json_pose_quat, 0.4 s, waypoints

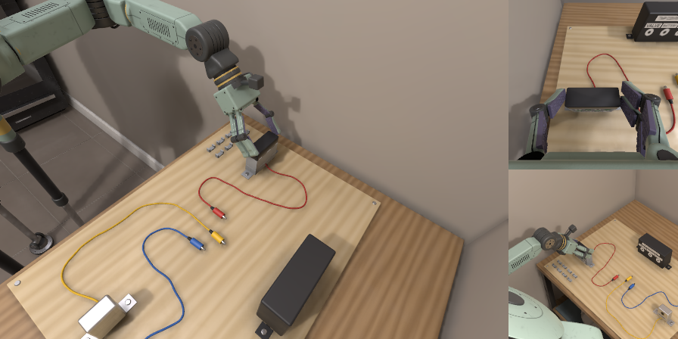R 824 -25 78, 52 -47 -71, -67 -74 0, 89. Base. Camera 733 -494 530, 11 64 -76, 99 -6 9
{"arm": {"position": [0.824, -0.025, 0.078], "rotation": [0.136, 0.864, -0.333, 0.352], "gripper": 0.089}, "base": [0.000, 0.000, 0.000]}

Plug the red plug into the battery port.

{"arm": {"rotation": [0.138, 0.865, -0.334, 0.349], "gripper": 0.098}}
